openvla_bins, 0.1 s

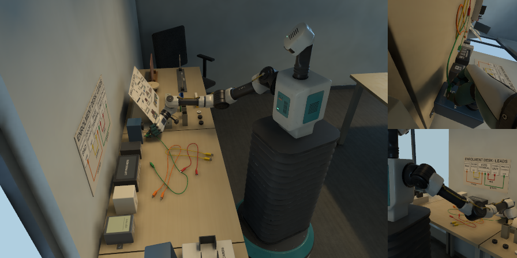R -272 35 1715, -84 53 11, 25 55 -80, 5, tips 15 33 124, 16 60 125, 7 45 66, -10 42 58, -21 41 53. Base. Camera 1048, -1 -82 -58

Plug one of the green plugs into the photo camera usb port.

128 128 128 128 128 128 0 128 128 128 128 128 128 128 128 128 128 128 128 128 128 128 128 128 128
